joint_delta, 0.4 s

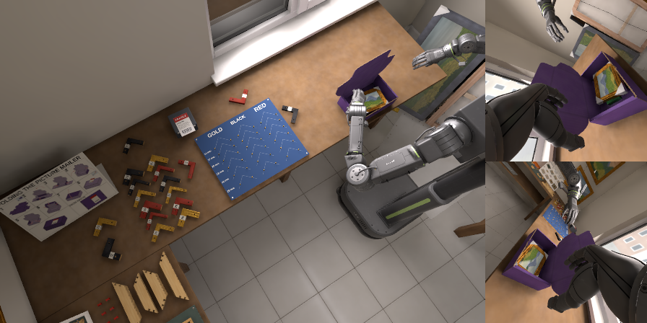R joints 29 72 -50 121 89 -35 -46, 427 -197 1011, 26 13 -96, 27 94 20, 62, tips 13 3 105, 18 78 106, 3 76 105, -11 77 102, -23 77 91. L joints 11 59 -33 119 65 -37 -41, 457 183 979, 42 -6 -91, -31 93 -21, 63, tips 13 -2 104, 17 -78 105, 3 -78 105, -10 -77 102, -23 -78 91. Torso joints 849. Base. Camera 60 1050 2444, 27 -17 -95, -53 -85 -1

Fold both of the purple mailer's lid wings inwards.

R546398485448389490380497t500500500i500498500r500499500l500500500 L627468446432622449221494t500499501i500502500m500502500r500501500l500500500 B500500500
